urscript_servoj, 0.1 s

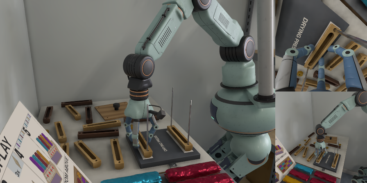R joints -49 44 83 -7 46 28, 359 447 41, -1 3 -100, 90 43 0, 40, tips 0 -29 147, 22 16 147, -24 15 146. Torso joints 248. Base. Camera 264 1160 444, 13 -94 -31, -99 -14 0
servoj([-0.8479, 0.7721, 1.4468, -0.1306, 0.8056, 0.4866])
rq_move(182)
set_thumb([0.000, -0.029, 0.147])
set_index([0.022, 0.016, 0.147])
set_middle([-0.024, 0.015, 0.146])
set_torso([0.248])
set_base([0.000, 0.000, 0.0000])

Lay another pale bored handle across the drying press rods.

servoj([-0.8539, 0.7248, 1.4440, -0.1259, 0.8553, 0.4837])
rq_move(152)
set_thumb([0.000, -0.036, 0.147])
set_index([0.032, 0.020, 0.147])
set_middle([-0.031, 0.018, 0.146])
